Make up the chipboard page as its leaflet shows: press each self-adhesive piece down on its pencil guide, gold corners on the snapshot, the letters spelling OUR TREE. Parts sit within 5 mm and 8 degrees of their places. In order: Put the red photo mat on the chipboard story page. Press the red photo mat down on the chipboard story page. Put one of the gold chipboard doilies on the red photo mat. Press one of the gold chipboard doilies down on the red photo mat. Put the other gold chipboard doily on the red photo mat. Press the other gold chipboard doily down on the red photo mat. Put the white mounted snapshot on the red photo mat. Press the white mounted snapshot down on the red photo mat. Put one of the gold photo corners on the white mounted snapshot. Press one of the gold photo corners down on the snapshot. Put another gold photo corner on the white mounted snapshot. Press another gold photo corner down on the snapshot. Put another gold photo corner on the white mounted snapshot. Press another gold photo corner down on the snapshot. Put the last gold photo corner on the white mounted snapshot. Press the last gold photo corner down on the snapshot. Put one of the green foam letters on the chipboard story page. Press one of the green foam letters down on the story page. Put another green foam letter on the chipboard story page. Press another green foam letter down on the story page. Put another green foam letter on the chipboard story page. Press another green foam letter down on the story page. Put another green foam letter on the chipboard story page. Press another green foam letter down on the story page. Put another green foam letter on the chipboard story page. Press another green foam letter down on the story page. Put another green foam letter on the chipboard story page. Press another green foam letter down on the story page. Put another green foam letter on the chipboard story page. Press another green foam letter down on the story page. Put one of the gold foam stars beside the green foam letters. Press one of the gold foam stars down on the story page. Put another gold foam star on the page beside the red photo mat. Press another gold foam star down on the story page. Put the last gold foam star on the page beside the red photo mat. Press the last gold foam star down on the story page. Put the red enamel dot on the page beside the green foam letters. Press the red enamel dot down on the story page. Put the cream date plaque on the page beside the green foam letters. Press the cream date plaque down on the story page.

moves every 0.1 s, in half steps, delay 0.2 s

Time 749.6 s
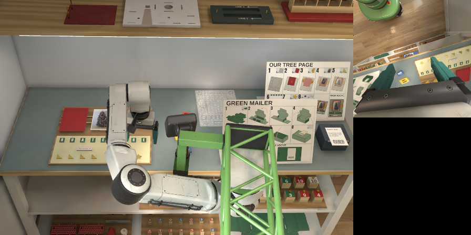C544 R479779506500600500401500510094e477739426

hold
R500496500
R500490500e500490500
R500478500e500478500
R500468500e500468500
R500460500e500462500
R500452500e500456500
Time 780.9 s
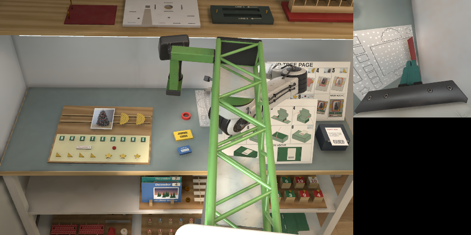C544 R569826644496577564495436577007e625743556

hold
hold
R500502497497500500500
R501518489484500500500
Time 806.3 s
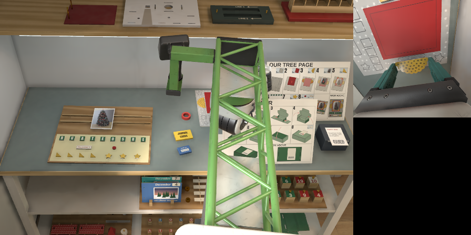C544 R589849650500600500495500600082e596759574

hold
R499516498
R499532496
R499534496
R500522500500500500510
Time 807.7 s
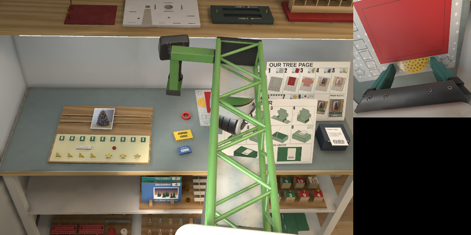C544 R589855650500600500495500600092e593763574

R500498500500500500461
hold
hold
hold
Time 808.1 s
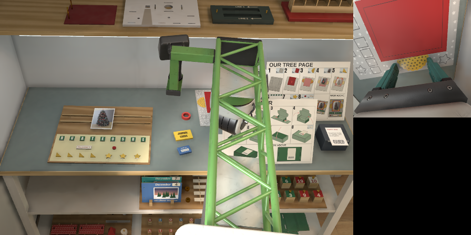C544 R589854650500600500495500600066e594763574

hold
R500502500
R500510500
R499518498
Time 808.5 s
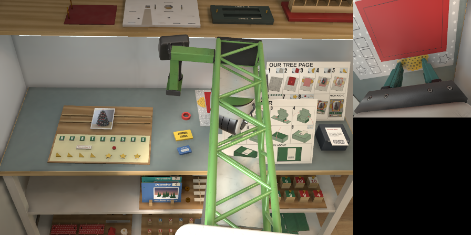C544 R590854650500600500495500600050e594763574

R500514497
hold
hold
R502484499
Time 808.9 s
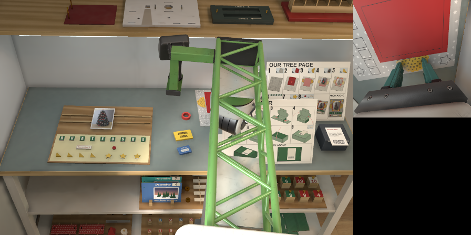C544 R589855650500600500495500600050e593764574

R499454498
R500424500
R494418492500500500506
R471430469
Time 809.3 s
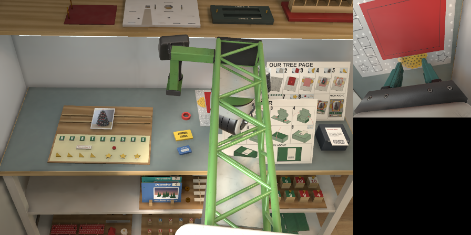C544 R589847650500600500495500600050e598758573

R444448440e560438475
R420466416
R406482402
R399492400
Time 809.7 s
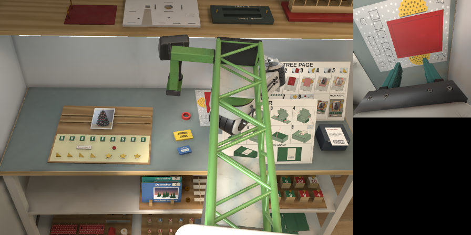C544 R579835639500600501494499600056e610745569

R398494405
R413498422
R435500445
R464500470
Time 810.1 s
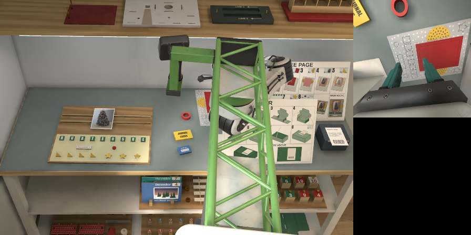C544 R559834620500600501495499600056e612739568

hold
hold
hold
B498502500
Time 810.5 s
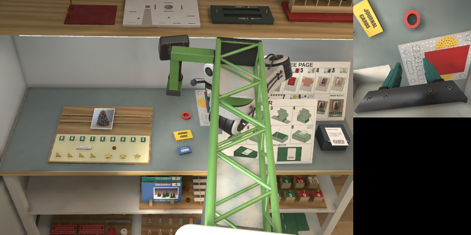C544 R555834616500600500495500600056e611739569

B492509500
B484518500
B478526500
B475529500
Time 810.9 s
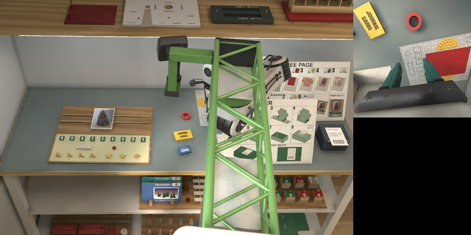C544 R550834613500600500495500600056e607739566

B477527500
B482521500
R500500500 B490511500
hold
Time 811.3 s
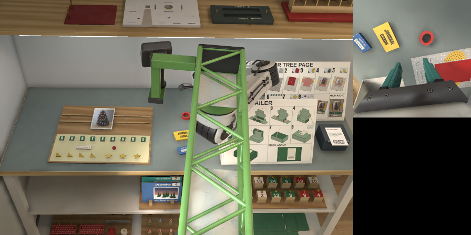C544 R538834605500600500495500600056e594739557

hold
hold
hold
hold
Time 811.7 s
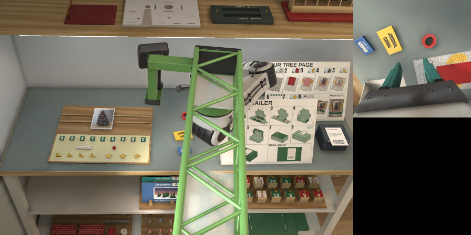C544 R537834604500600500495500600056e594739557

R494500500
R468500496506500500500
R433500492510500499500
R396498486514500501500
R374498484517502501500
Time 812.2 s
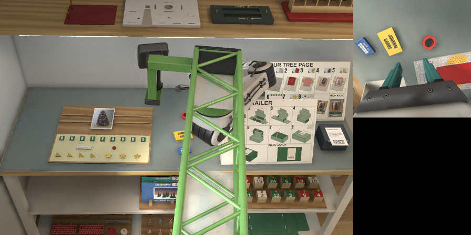C544 R532834603500600503495497600056e590738559

R362498483520502502500
R358498484520500502500
R358498484520500502500
R361498484520502502500
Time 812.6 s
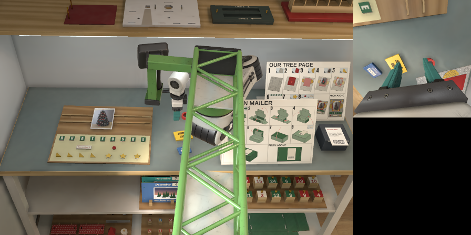C544 R506834601499599515496485599056e572738569

R361498484521502500500
R361498484521500500500
R361498484521500500500
R362496486523502502500
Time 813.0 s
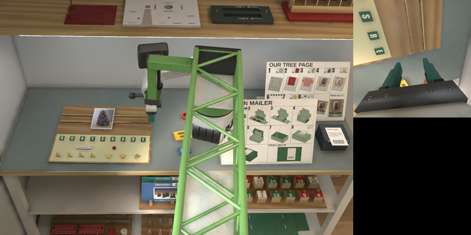C544 R476834598499596529496471596056e546740575

R361496487525502502500
R361494487527500501500
R362494489533500501500
R370496490535502501500
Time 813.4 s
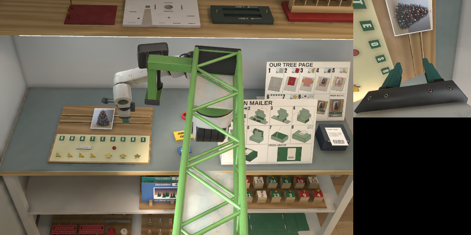C544 R447833595499589545497455589056e517742573

R408510494533502501500
R451522497525500502500
R484520503514500501500
hold
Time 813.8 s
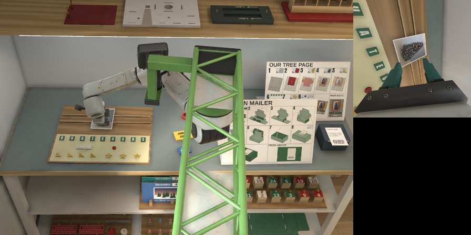C544 R424834594499577564498436577056e494747564

R501500502
hold
hold
R500504497514500501500
R502510493527500501500
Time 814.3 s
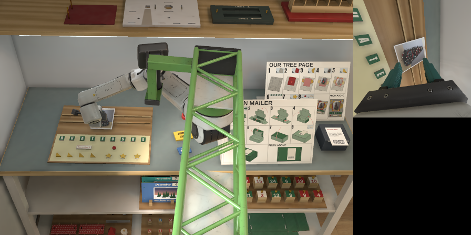C544 R422836594499574567499433574056e493748563

R501512489534500500500
R502510490537502500500
R501510489540502500500
R501510489540500500500
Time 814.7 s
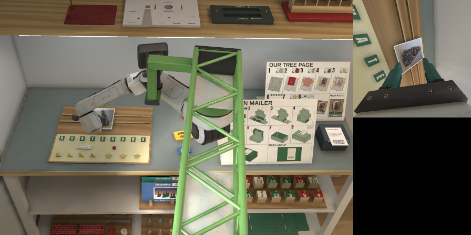C544 R423838593499561579499421561056e486751558

R501512489540500500500
R501514489538500502500
R501520492527500501500
R502524499516500500500
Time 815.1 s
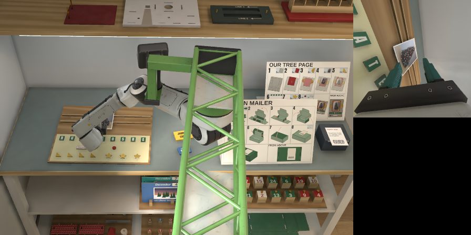C544 R423841591499536593500407536056e477760548

R501516502
R501506502
R500500513
R499500524
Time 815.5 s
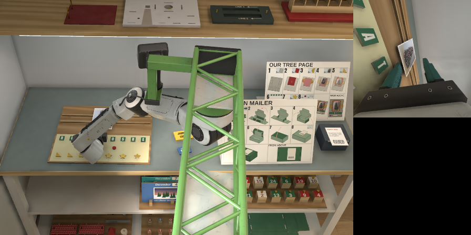C544 R423844590499526597500403526056e475765544

R499500530
R501500528
R501500528
R499498530
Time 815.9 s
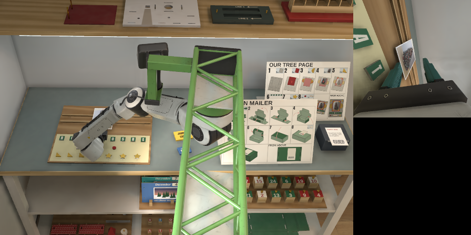C544 R423845595499526597500403526056e476765545

R499498530
R499498527
R500500516
hold
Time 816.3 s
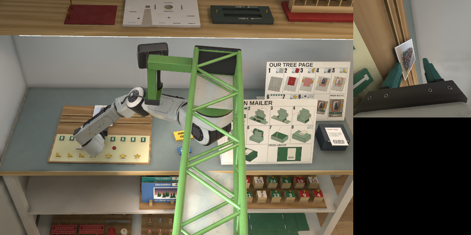C544 R423845601499526597500403526056e477765546

R500500494
R501502489
hold
R500500494
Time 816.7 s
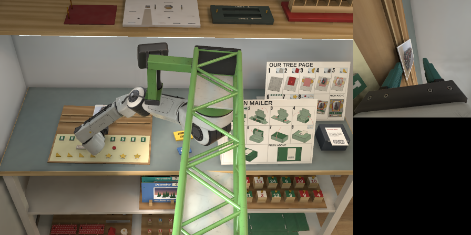C544 R423845602499526596500403526056e477766546

hold
hold
hold
R498500510
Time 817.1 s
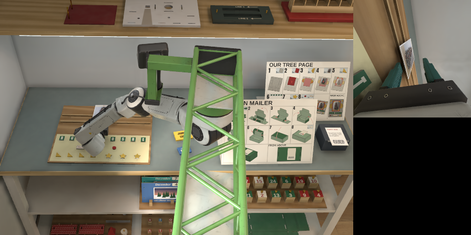C544 R423845601499526597499403526056e477766546

R498500520
R498500523
R498498520
R499498511
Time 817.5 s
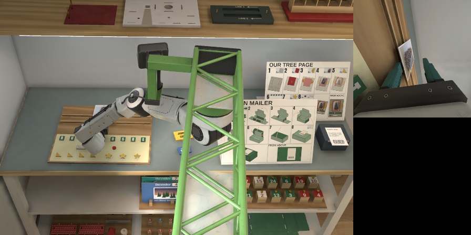C544 R423845604499526597500403526056e477766545

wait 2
R500500500500500500460
R500500500500500500460
R502500499500500500460
hold
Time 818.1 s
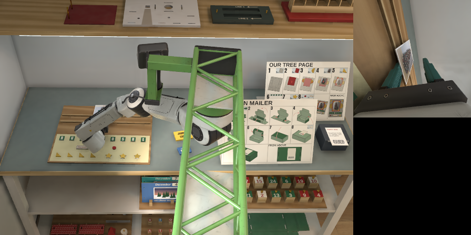C544 R422845606499526597499403526056e477766545

R500498500500500500460
R500498500500500500460
R500500500500500500464
hold
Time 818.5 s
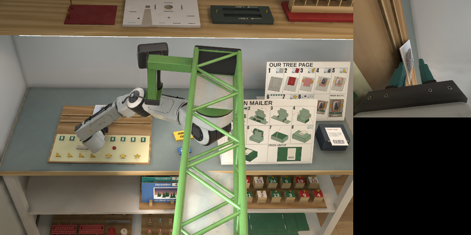C544 R423845606499526596499404526027e477766546

hold
hold
hold
hold
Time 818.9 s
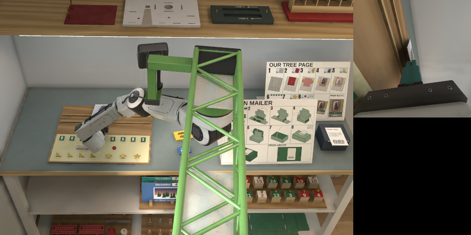C544 R423845606499526596499403526001e477766545

hold
R500498500
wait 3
R500480500
R500462500
R502448499496500501500
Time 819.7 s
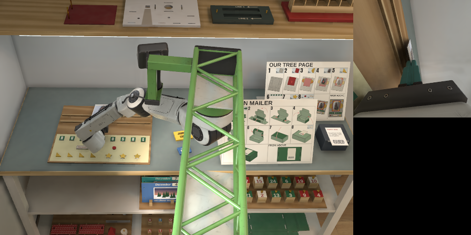C544 R423845606499526596499404526001e478765546

R502450496490500501500
R501448492474500501500
R501450486459500498500
R501450483449500499500
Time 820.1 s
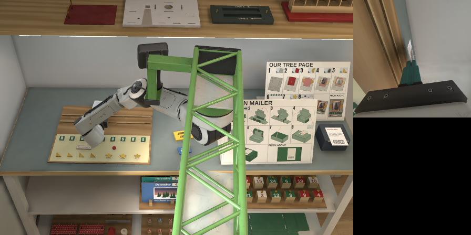C544 R423835605499532595500405532001e482753554

R506454482446500498500
R525458492455500499500
R549464505467500499500
R576476522482500500500
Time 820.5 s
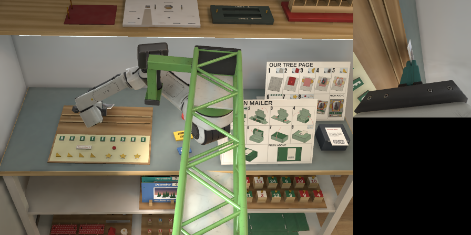C544 R424825602499562578499422562001e494739565

R591486530
R583494529497500500500
R559496520
R532496510
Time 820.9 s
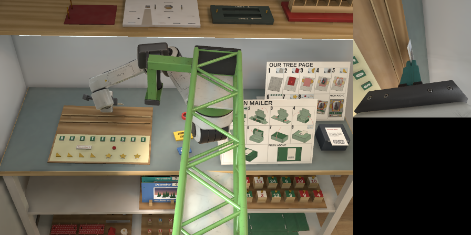C544 R440820606499571571499429571001e511733572

hold
hold
hold
Re510516502
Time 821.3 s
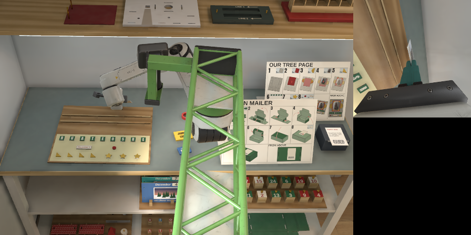C544 R446820608499571570499430571001e515731573

Re526540506
Re534558506
Re537566503
Re533568498
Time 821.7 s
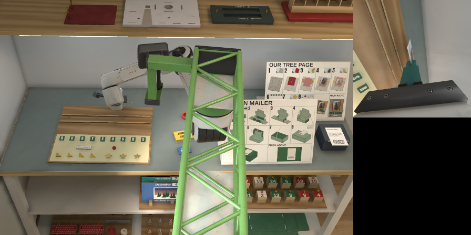C544 R446820608499571570499430571001e519738574

R500500500e529572494
Re526568491
Re522562489
hold
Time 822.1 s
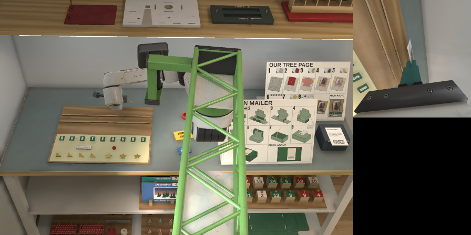C544 R446820608499571570499430571001e525753573

hold
hold
B503496500
B509485500
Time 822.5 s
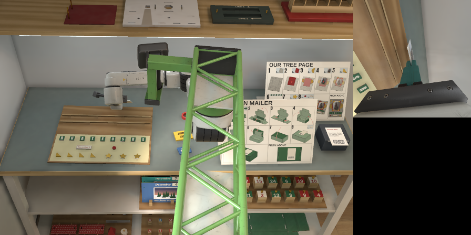C544 R446820608499571570499430571001e527757572

B517471500
B524462500
B527458500
B525461500
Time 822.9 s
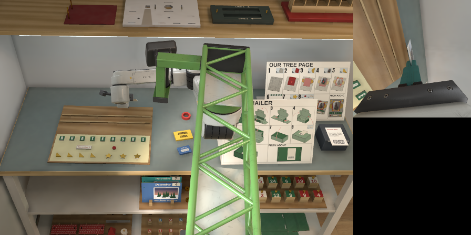C544 R457820614499571570499430571001e538757578

B519469500
B511481500
hold
hold
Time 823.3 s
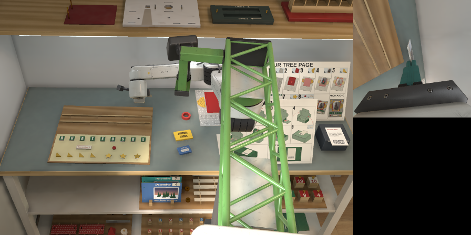C544 R472820621499571570499430571001e553757585

hold
hold
hold
hold
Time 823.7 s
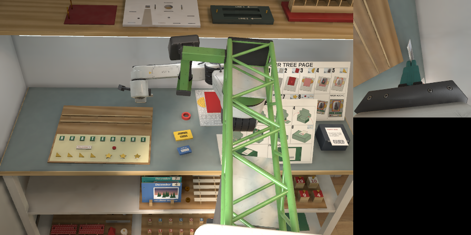C544 R472820621499571570499430571001e553757585

R531500508
R564500519
R593500529497500500500
R605500531497498500500
R612500533497498500500
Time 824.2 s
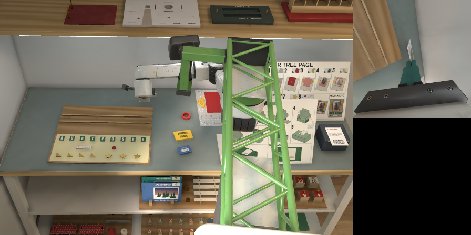C544 R480820623499571570499430571001e564756586

R615500533497498500500
R614502532
R615502533497500500500
R614500532496500501500
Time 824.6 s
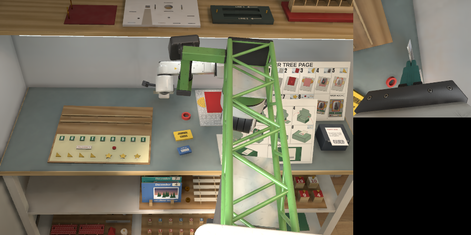C544 R504820630498573568498431573001e587753583

R614500532
R614502529497498500500
R614502529496498498500
R616502528
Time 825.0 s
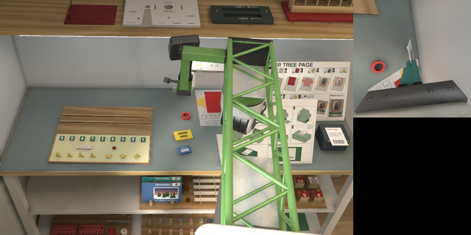C544 R528821636497574567498433574001e608749576

R616502528497500500500
R616504525497498500500
R609506523
R587516516
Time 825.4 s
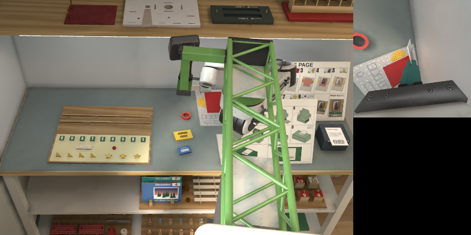C544 R552821642497576565497435576001e623744566

R556522510
R525516505
R510506502499500498500
hold
